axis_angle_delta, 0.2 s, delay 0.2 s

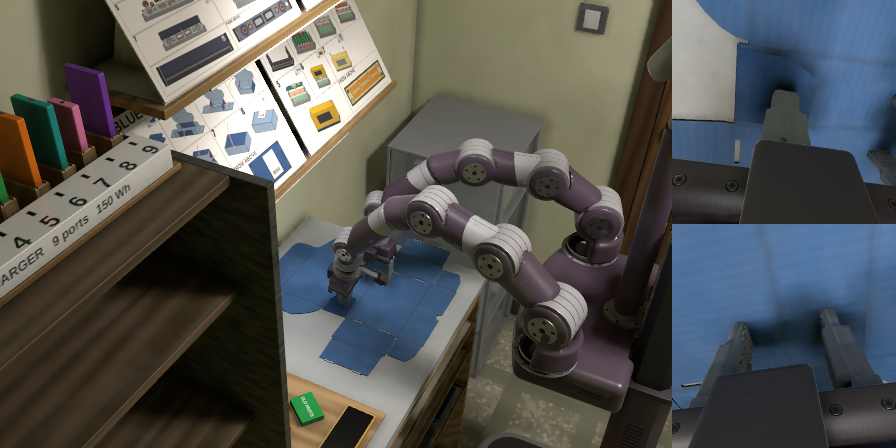R 553 -43 15, 0 0 -100, 100 0 0, 60. L 577 85 23, 14 -17 -97, -4 -98 17, 0. Base. Camera -89 1360 1347, 38 -70 -60, -88 -47 -1

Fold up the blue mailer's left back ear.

right position: 0.0 0.0 -1.1; rotation: 0.46 0.58 -0.68 0.3; gripper: 6.0
left position: -2.1 3.0 6.5; rotation: 0.16 0.02 -0.99 5.3; gripper: 0.0
base: 0.0 0.0 0.0
